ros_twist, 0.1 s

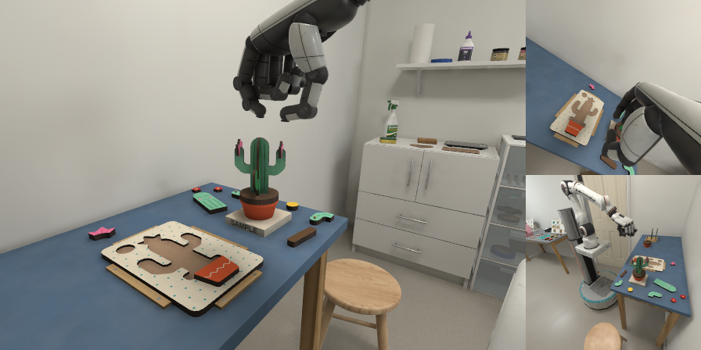R 496 46 274, 7 5 -100, 98 16 8, 14, tips 24 42 154, 24 92 156, 9 62 106, -14 57 94, -31 55 85. Base. Camera 178 367 319, 70 -66 -28, -68 -73 2

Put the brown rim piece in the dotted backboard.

twist: {linear: {x: -0.027, y: -0.172, z: 0.003}, angular: {x: 0.57, y: 0.10, z: -0.15}}
gripper: {position: 0.014}
thumb: {thumb_x: 0.000, thumb_y: 0.000, thumb_z: 0.000}
index: {index_x: 0.000, index_y: 0.000, index_z: 0.000}
middle: {middle_x: 0.000, middle_y: 0.000, middle_z: 0.000}
ring: {ring_x: 0.000, ring_y: 0.000, ring_z: 0.000}
little: {little_x: 0.000, little_y: 0.000, little_z: 0.000}
cmd_vel: {linear: {x: 0.000, y: 0.000}, angular: {z: 0.00}}
